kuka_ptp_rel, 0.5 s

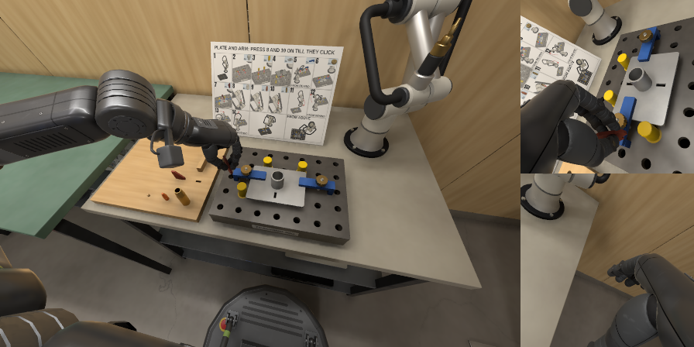R joints 66 113 -33 130 95 -70 37, 348 -421 242, 0 0 -100, 99 -17 0, 96, tips 15 -12 123, 21 106 124, 4 106 125, -13 107 122, -28 104 102. L joints 109 67 -89 133 85 -58 23, 410 160 155, 3 -3 -100, -69 72 -4, 0, tips 14 -39 124, 23 -53 125, 5 -54 125, -10 -42 56, -22 -42 51. Torso joints 181. Base. Head 12 44. Camera 153 17 494, 58 15 -80, 20 -98 -3

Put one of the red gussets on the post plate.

R: PTP_REL {A1 -0.01, A2 -0.01, A3 0.08, A4 0.06, A5 0.00, A6 -0.06, A7 0.07}
L: PTP_REL {A1 -7.56, A2 -19.27, A3 2.72, A4 -12.22, A5 17.73, A6 0.92, A7 -36.45}
